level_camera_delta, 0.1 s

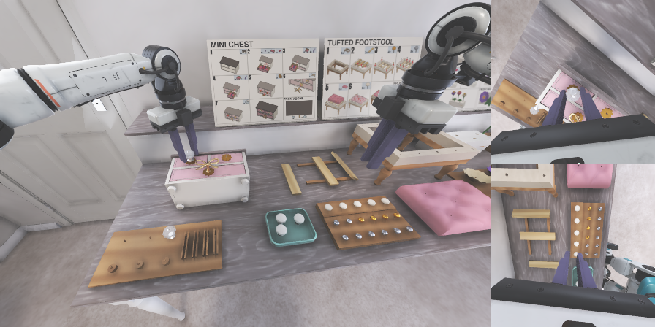R 321 276 317, 0 100 1, -1 1 -100, 17. L -184 335 415, 0 100 0, 61 0 79, 35. Base. Head 0 42. Camera 488, 0 67 74, 100 0 0

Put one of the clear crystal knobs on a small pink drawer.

R500500500 L500504500500504500490 B500500500
